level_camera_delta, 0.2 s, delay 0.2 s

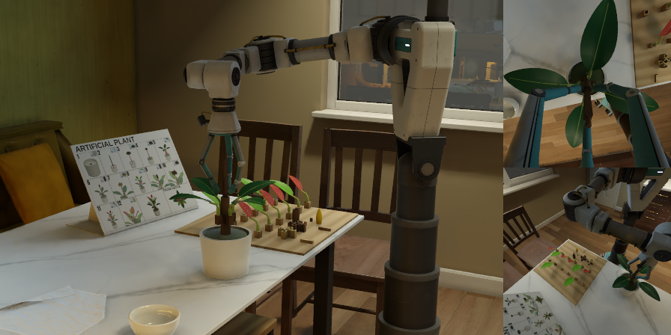R -65 467 1832, 2 100 0, 95 -2 31, 28, tips 0 -21 200, 18 10 200, -17 10 199. Base. Camera 698, 0 22 98, 100 -1 0

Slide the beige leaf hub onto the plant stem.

R500443502500500500500t500500500i500500500m500500500 B500500500
